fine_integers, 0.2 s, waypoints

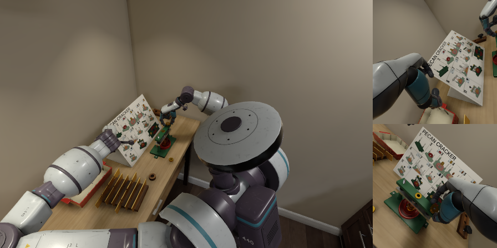R 718 -318 161, 0 0 -100, 80 60 0, 13, tips 9 36 154, 35 83 155, 9 55 88. L 730 80 233, 33 -7 -94, -84 43 -32, 23, tips 24 -28 133, 25 -89 136, 9 -54 93. Base. Camera -61 406 1011, 51 -59 -63, -73 -68 6
71839,-31777,16069,13967,28107,13,1264,925,3602,15382,3461,8273,15473,875,5539,8771,73044,7995,23327,-15196,24385,-3392,2312,2412,-2794,13294,2481,-8866,13551,860,-5428,9258,0,0,0

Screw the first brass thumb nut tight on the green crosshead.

71844,-31778,16077,13970,28104,13,0,385,4659,15286,4050,7258,15375,873,5531,8773,73037,7995,23327,-15196,24386,-3393,2275,2417,-2802,13291,2465,-8941,13544,862,-5453,9224,-10,-10,0
